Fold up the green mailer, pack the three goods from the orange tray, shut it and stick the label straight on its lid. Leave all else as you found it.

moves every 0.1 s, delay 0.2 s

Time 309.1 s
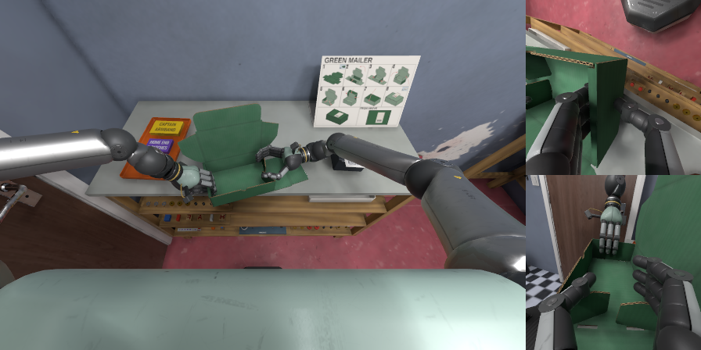C557 R502641352404507472471479594054t500465644i523536646m500536646r477538646e598590306 L452649334545588514416547473003t500508640i523487646m500488646r477488646e368551283 E500557

L500496500502500496500t500484493i500518491
L502496500499500503500
L503498501497500508500
L503500501496500512500
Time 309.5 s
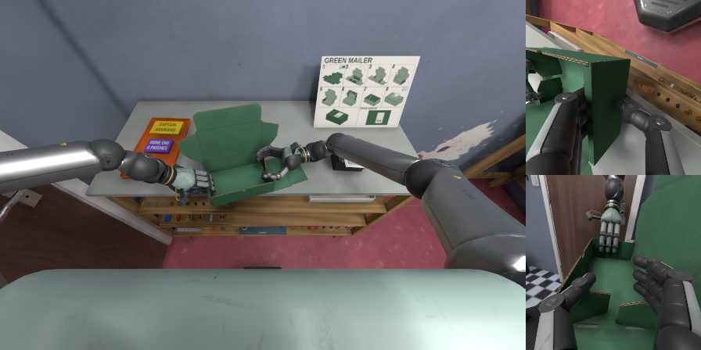C557 R502641352404507472471479594054t500465644i523536646m500536646r477538646e598590306 L451649333552584517420554474004t500509640i523487646m500487646r477487646e364553276 E500557

L503502501496500514500t500485493m500517491r500517491
L504502501495500515500
L504502501495500515500e527488536
L504502502495500516500
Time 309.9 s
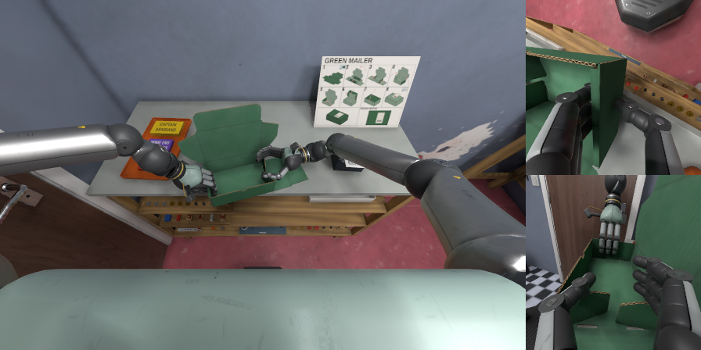C557 R502641352404507472471479594054t500465644i523536646m500536646r477538646e598590306 L452649334534593511411536472003t500510641i523488645m500489645r477489645e370551287 E500557

L504503502495500516500t500482492i500514493m500514493r500514493
L504503502496499516500
L504504501496499516500
L503505502495500516500
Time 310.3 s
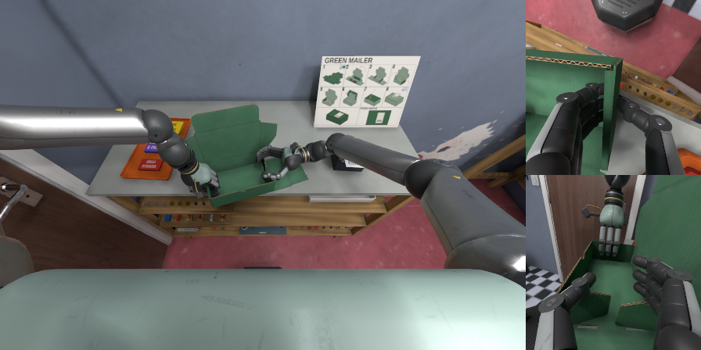C557 R501641352404507472471479594054t500465644i523536646m500536646r477538646e598590306 L452651334512599503405513470003t500512642i523491644m500491644r477491644e382546302 E500557

L503506502495500516500t500479490i500511495m500511495r500512495
L503507501495500516500e546499526
L503510501496500514500e545498522
L502509501498500509500t500474485i500508497m500508497r500508497e533498514
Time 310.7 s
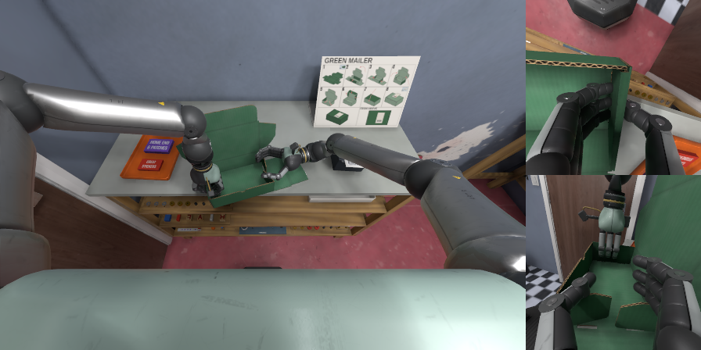C557 R501641352404507472472479594054t500465644i523536646m500536646r477538646e598590306 L453652334489599496405489470004t500513643i523492643m500492643r477492643e399545314 E500557

Le513503505
Re498504499
hold
hold
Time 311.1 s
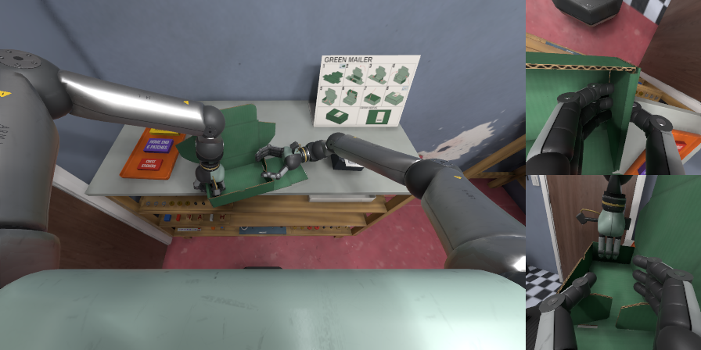C557 R501639353404507472472479594053t500466644i523536646m500536646r477538646e598589307 L453651335479598494407478470004t500514644i523493643m500493643r477493643e410541320 E500557

hold
L499506500502500494500
L498504500504500487500
L497503499505500484500
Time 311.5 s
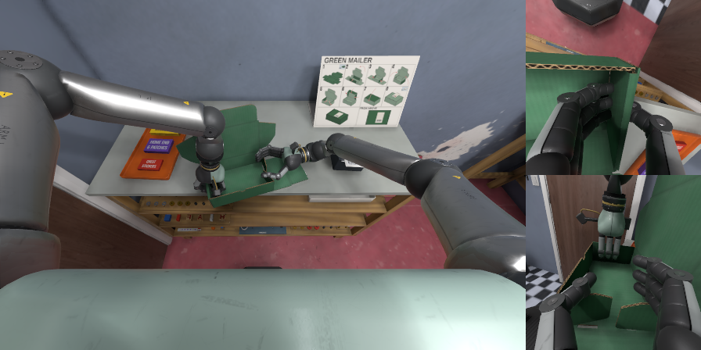C557 R501640353404507472472479593053t500466644i523536646m500536646r477538646e598590307 L453652335480598494407479470004t500514643i523493643m500493643r477493643e410542320 E500557

L498501499505500484500
L498500499505500483500
L499498499505500483500t500476487i500510495m500510495r500510495
L499496499505500483500
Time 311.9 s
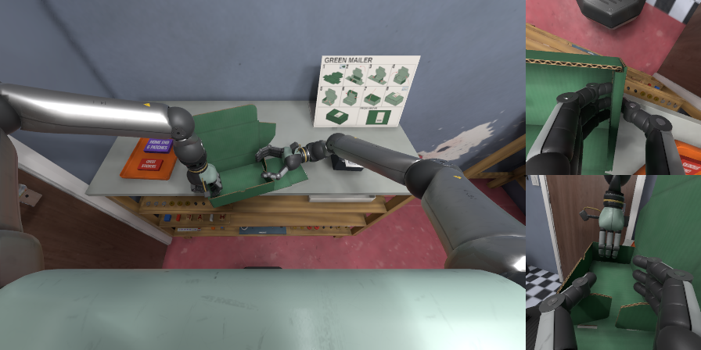C557 R501640352404507472471479593053t500466644i523536646m500536646r477538646e598589306 L452652334503600501405503470003t500512643i523491644m500491644r477491644e394543311 E500557

L499496499505500484500
L499496499505500484500t500478488i500512494m500513494r500513494
L500495499505500483500
L500495498506500483500t500480490i500514494
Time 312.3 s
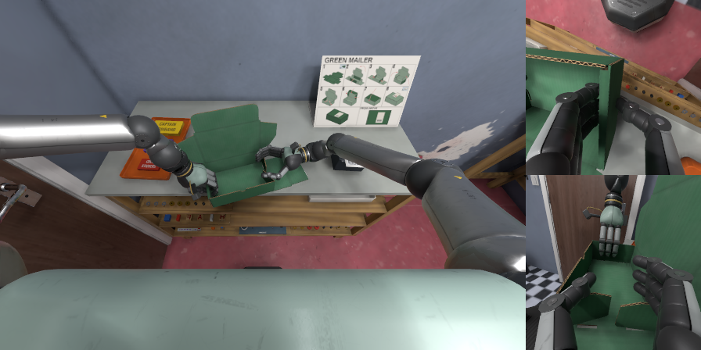C557 R502640352404507472472479594054t500465644i523536646m500536646r477538646e599589306 L452650334527596508409528471003t500510642i523489645m500489645r477489645e377547296 E500557

L499495498506500483500
L499495498505500483500
L499496499505500484500t500482492i500516492m500516492r500516492
L499496500504500490500
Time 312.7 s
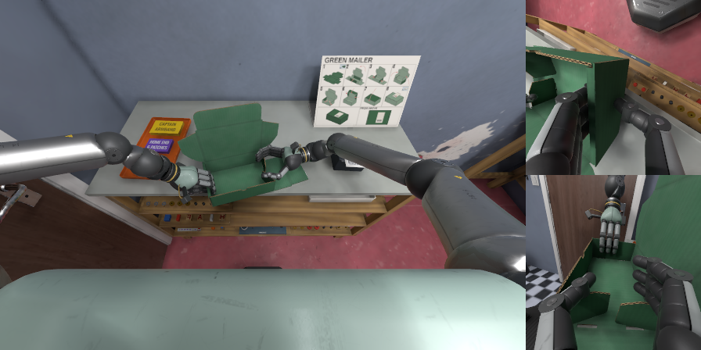C557 R502640352404507472471479594054t500465644i523536646m500536646r477538646e599589306 L451648334549586516418551474004t500509641i523488646m500488646r477488646e366551280 E500557

L500495500502500495500
L502495501499500502500
L504497501497500508500t500482492i500517491m500517491e509491520
L504500501496500512500
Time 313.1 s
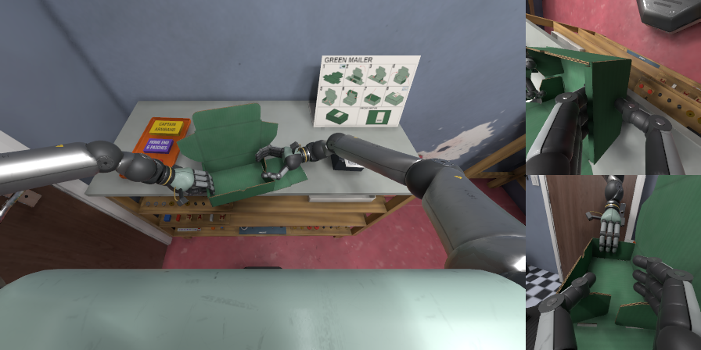C557 R502640352404507472471479594054t500465644i523536646m500536646r477538646e599589306 L451648333553583517421556474005t500510641i523487646m500487646r477487646e363553274 E500557

L504503501496500514500
L504504501495500515500t500483493r500516492
L504503501495500516500
L504502502495500517500
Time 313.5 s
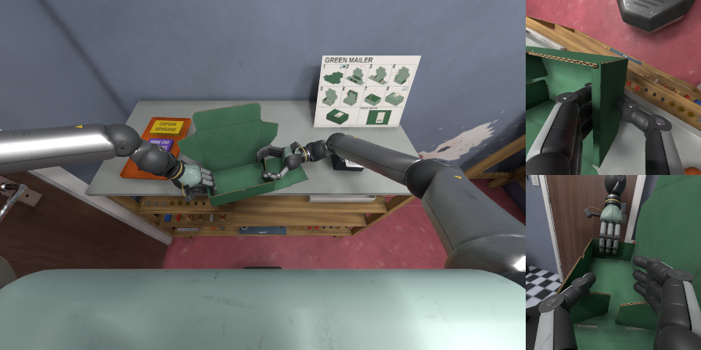C557 R502640352404507472471479593054t500465644i523536646m500536646r477538646e599589306 L452648334535593512412537472004t500511642i523489645m500489645r477489645e369549286 E500557

L504503502495500517500t500480490i500514493m500514493
L504503502495499517500
L504504502495499517500i500512494m500512494r500512494e543492535
L504506502495500516500e546495532
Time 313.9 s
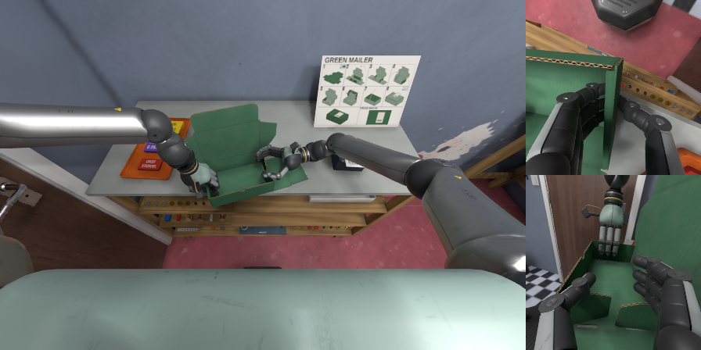C557 R501640352404507472471479593054t500465644i523536646m500536646r477538646e599589306 L452650334512599504405512470004t500513643i523491644m500491644r477491644e382545302 E500557

L504507502495500516500e547498529
L504508501495500516500e548501526
L503511501496500515500t500476488i500509496m500509496r500509496e547501522
L502510501497499509500t500473485i500506498m500506498r500507498e531502513
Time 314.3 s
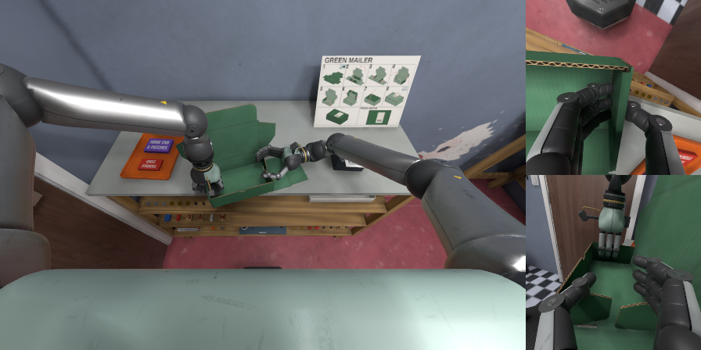C557 R501640352404507473472479593054t500465644i523536646m500536646r477538646e598590306 L453652334488599496405488470003t500514644i523493642m500493643r477493643e400542315 E500557

hold
L500509500500500501500
hold
hold
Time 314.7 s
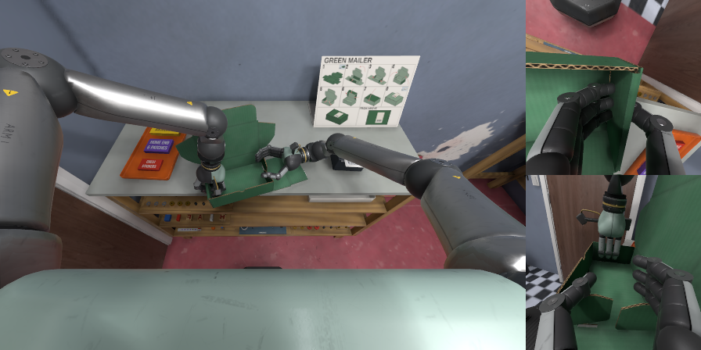C557 R501640353404507472472479593053t500466644i523536646m500536646r477538646e598590307 L453653335477597493408476470004t500515644i523494642m500494642r477494642e412541321 E500557

R500507497 L501504500
R498503496 L501500500
R498496496 L501500500
R502487496 L501500500
